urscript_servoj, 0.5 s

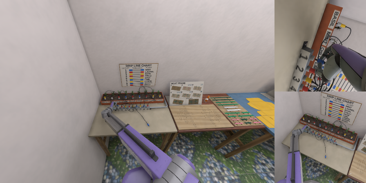R joints -30 70 219 -79 -57 26, 784 200 70, 30 -86 -40, 94 34 -2, 0, tips 18 37 103, 20 60 104, 7 32 69, -8 29 63, -17 31 56. Torso joints 704. Base. Camera 39 153 893, 74 -17 -64, -23 -97 0
servoj([-0.5228, 1.2263, 0.219, -1.3829, -0.9962, 0.4487])
rq_move(255)
set_thumb([0.018, 0.037, 0.103])
set_index([0.020, 0.060, 0.104])
set_middle([0.007, 0.032, 0.069])
set_ring([-0.008, 0.029, 0.063])
set_little([-0.017, 0.031, 0.056])
set_torso([0.704])
set_base([0.000, 0.000, 0.0000])

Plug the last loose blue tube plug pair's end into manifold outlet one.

servoj([-0.5238, 1.2114, 0.222, -1.3980, -0.9953, 0.4706])
rq_move(254)
set_thumb([0.020, 0.046, 0.098])
set_index([0.021, 0.050, 0.098])
set_middle([0.007, 0.032, 0.070])
set_ring([-0.008, 0.028, 0.062])
set_little([-0.016, 0.031, 0.056])
